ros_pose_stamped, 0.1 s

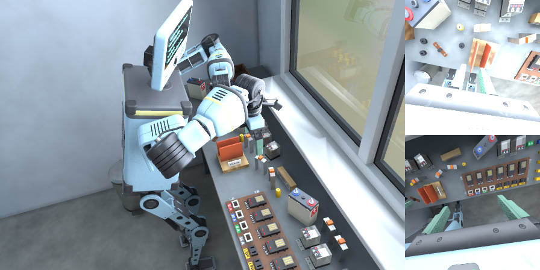R 329 -374 388, 0 0 -100, 0 -100 0, 110. L 318 -29 210, 0 0 -100, 0 -100 0, 30. Base. Camera 97 -1125 1113, 7 76 -65, 96 -22 -15
right_pose: {position: {x: 0.3289, y: -0.3744, z: 0.3882}, orientation: {x: -1.000, y: 0.000, z: -0.001, w: 0.000}}
right_gripper: {position: 0.1100}
left_pose: {position: {x: 0.3182, y: -0.0285, z: 0.2104}, orientation: {x: -1.000, y: 0.000, z: -0.002, w: 0.002}}
left_gripper: {position: 0.0300}
base: {forward: 0.0000, left: 0.0000, turn_left: 0.000}

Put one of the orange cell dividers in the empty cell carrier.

right_pose: {position: {x: 0.3289, y: -0.3745, z: 0.3881}, orientation: {x: -1.000, y: 0.000, z: -0.001, w: 0.000}}
left_pose: {position: {x: 0.3121, y: -0.0380, z: 0.1662}, orientation: {x: -1.000, y: 0.000, z: -0.002, w: 0.000}}
base: {forward: -0.0001, left: 0.0000, turn_left: 0.000}
